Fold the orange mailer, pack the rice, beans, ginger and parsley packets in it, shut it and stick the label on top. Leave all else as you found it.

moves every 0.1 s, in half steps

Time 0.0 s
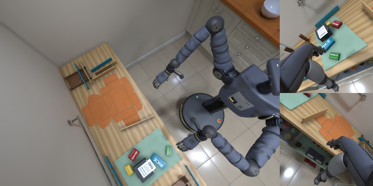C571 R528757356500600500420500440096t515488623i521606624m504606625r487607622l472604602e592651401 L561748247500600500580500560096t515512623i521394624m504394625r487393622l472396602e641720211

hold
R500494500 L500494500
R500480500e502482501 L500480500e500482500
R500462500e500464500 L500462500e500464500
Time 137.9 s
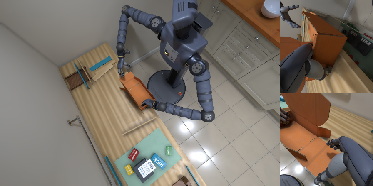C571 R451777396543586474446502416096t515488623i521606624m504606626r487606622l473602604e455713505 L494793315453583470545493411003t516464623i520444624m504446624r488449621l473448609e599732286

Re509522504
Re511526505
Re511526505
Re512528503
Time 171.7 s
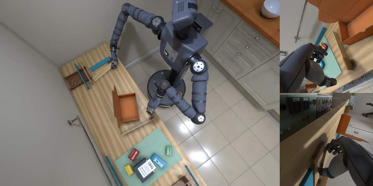C571 R406793423436550442570506428055t515513624i520583625m504583625r487584622l473585610e456709507 L511749302518590461583507555075t515498625i521409625m504408625r487408622l473408608e581727283

R499504502503500499500t500503500i501496500m500496500r500496500l500497500
Ri501495500m500495500r500495500
Rm500495500r500495500l500497500
Rt500504500i501495500m500495500r500495500l500497500
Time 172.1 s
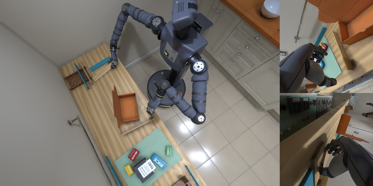C571 R406793423436551442570506429048t515516624i520581625m504578625r487579622l473582610e456709507 L511749302518590461583507555075t515498625i521409625m504408625r487408622l473408608e581727283

Rt500504500i501495500m500495500r500495500l500497500
Rm500495500r500495500l499497500
Rt500499500i501500500m500495500r500495500l499497500
Rm500495500r500495500l500497500
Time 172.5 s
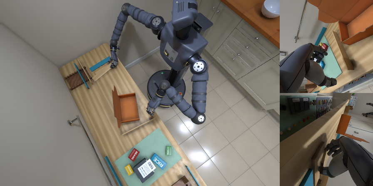C571 R406793423436551442570506429044t515517625i520580625m504573625r487573622l472578610e456709507 L511749302518590461583507555075t515498625i521409625m504408625r487408622l473408608e581727283

Rm500495500r500495500l500496500
Rm500495500r500495500l500496500
Rm500495500r500495500l500496500
Rm500495500r500495500l500496500
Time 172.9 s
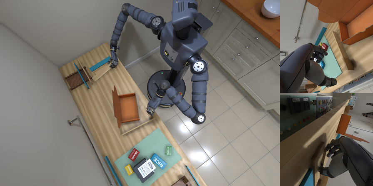C571 R406794423436551442570506429042t515516625i520581625m504565625r487566622l473573610e456709507 L511749302518590461583507555075t515498625i521409625m504408625r487408622l473408608e581727283

Rm500495500r500495500l500496500
Rm500495500r500494500l500495500
Rm500495500r500494500l500495500
Rm500495500r500494500l500495500
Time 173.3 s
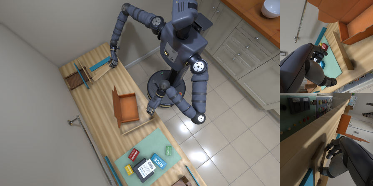C571 R406794423436551442570506429039t515516625i520581625m504559625r487558622l472567610e456709507 L511749302518590461583507555075t515498625i521409625m504408625r487408622l473408608e581727283

Rm500495500r500494500l500494500
Rm500495500r500494500l500494500
Rm500495500r500495500l500494500
Rt500504500m500500499r500504500l500500499
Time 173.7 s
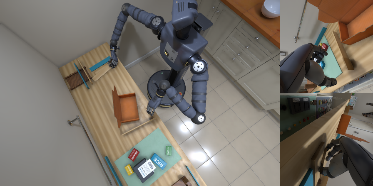C571 R406794423436551442570506429035t515516625i520581625m504553625r487552622l472560610e456709507 L511749302518590461583507555075t515498625i521409625m504408625r487408622l473408608e581727283

Rt501509499i501496500m500500499r500510500l500504500
Rt501514498i501494500m500499499l500504500
Rt501514498i501492500
Rt501511498m500498499
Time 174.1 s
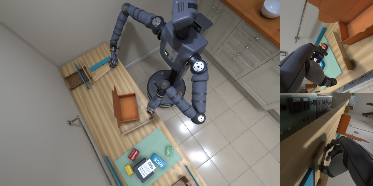C571 R405793423436551442570506428030t515521624i520581625m504552624r487562622l472564609e456709507 L511749302518590461583507555075t515498625i521409625m504408625r487408622l473408608e581727283

Rt501511498m500498499r501499500l500499500
Rm500498500
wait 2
R507500499
R516498498503500499500
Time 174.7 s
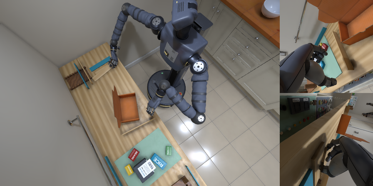C571 R406793423436551442570506428029t515521624i520582625m504550624r488561622l472563609e456709507 L511749302518590461583507555075t515498625i521409625m504408625r487408622l473408608e581727283

R533496500502502496500
R550498501500506496500
R561500501497508497500t501508499i500490499m500501500
R565500501495508496500t501505499i500492499
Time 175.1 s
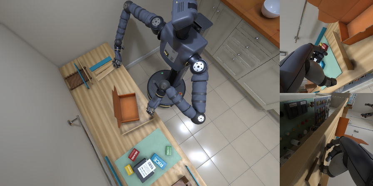C571 R417793423435553445566503425029t515521624i521582626m504551624r488561622l472563609e460708512 L511749302518590461583507555075t515498625i521409625m504408625r487408622l473408608e581727283

R567500502495510496500t501504500i500493500m500502501
R568500504495510496500
R567502506494508495500
R567504508491508496500i499494499
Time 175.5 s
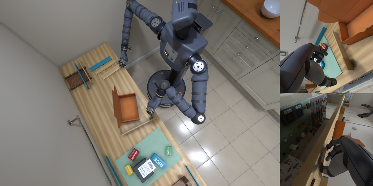C571 R432794425434553447561497421031t515520625i521581626m504552625r488561622l472563609e465706516 L511749302518590461583507555075t515498625i521409625m504408625r487408622l473408608e581727283

R564504509491510496500
R558506507493508497500
R545508507494506499500
R530510507495502502500
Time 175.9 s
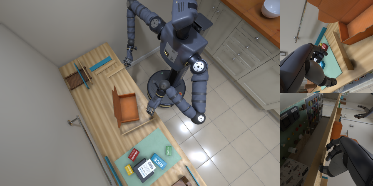C571 R443795427431551448556492418031t515520625i521580625m504552625r488561622l472563609e467706517 L511749302518590461583507555075t515498625i521409625m504408625r487408622l473408608e581727283

R514508504497500503500
hold
Ri500495500
Rt501507499
R500500500t501506499
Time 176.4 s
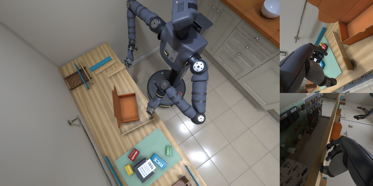C571 R444796427431550448556492418031t515520625i520581626m504552625r488561622l472563609e466707517 L511749302518590461583507555075t515498625i521409625m504408625r487408622l473408608e581727283

Rt500502500i500498500
Rt500499500i500501500m500501500r500501500l500501500
Rt500497500i500502500m500502500r500503500l500503500
Rt500496500i500503500m500504500r500504500l500504500
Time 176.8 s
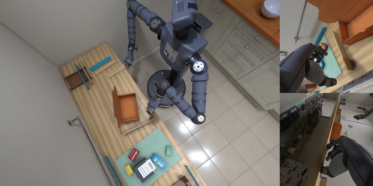C571 R444796427431550448556492418035t515518625i520583626m504553625r488563622l472565609e466706517 L511749302518590461583507555075t515498625i521409625m504408625r487408622l473408608e581727283

Rt500495500i500504500m500505500r500505500l500505500
Rt500491500i500511500m500522502r500516500l500518500
Rt500491500i500512500m500537500r500521500l499520500
Rt500495500i500506500m501534498l500515499
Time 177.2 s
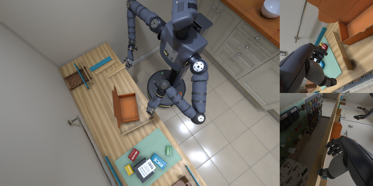C571 R444796427431550448556492418059t515509625i520593626m504575626r488578622l472581610e466706517 L511749302518590461583507555075t515498625i521409625m504408625r487408622l473408608e581727283

Ri501499500m500515498
R500500500498500499500i501495500m500499500l501502500
R500500500488500492500i500494499m500494501
R501500498476500485500i500494500
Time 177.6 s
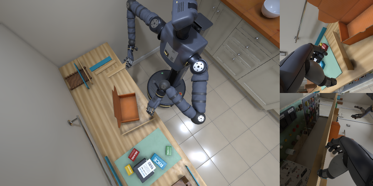C571 R444796427432549446556487418065t514508625i521590626m504588625r488586622l473588609e466707517 L511749302518590461583507555075t515498625i521409625m504408625r487408622l473408608e581727283

R501500498471500481500i500496500
R500502500471500481500i500497500m500499500
R502502501470500480500t501504500i500497500m500499500e479518479
R501500498470500480500t501501499m500498500r500498500l500499500
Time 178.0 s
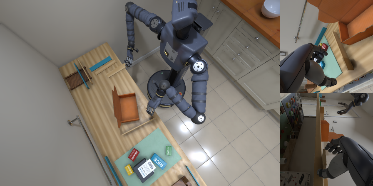C571 R445795426440545434552458425060t515510625i521584625m504585625r488586622l473587609e463711513 L511749302518590461583507555075t515498625i521409625m504408625r487408622l473408608e581727283

R499500497471500481500t501504500i500497500
R500504500471500481500t501513499i500492500m500495500r500497500l500497500
R499502502471500481500t500503500i500499500m500499500
R499502502471500481500t500509499i500495500m500496500r500497500l500497500
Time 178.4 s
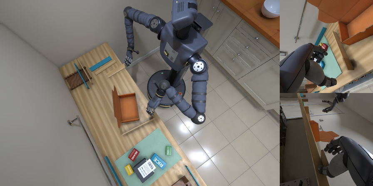C571 R445796426447539424544436437049t516517624i521580625m504582625r488583622l473584610e459718508 L511749302518590461583507555075t515498625i521409625m504408625r487408622l473408608e582727283

R497502501470500480500t499496500i500501500m500498500
R498504499470502480500t499498500i500499500m500497500r500497500l500498500
R500504500471502481500l500498500
R500504500471500481500t500501500i500497500m500496500r500496500l500498500
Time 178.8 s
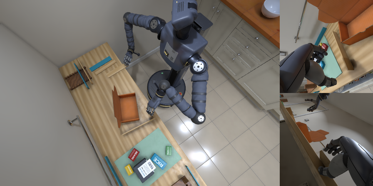C571 R445796426451530418533419451048t515516624i521579625m504579625r488580622l473582610e457726502 L511749302518590461583507555075t515498625i521409625m504408625r487408622l473408608e582727283

R500504500471500481500t500506500i500496500m500499500l500497500
R500504500471500481500t500503500m500498500r500497500l500499500
R501504498471500481500t500504500i500497500r500497500l500496500e509546480
R501504498470502480500t501512498i500493499m500495500r499495500l500494500
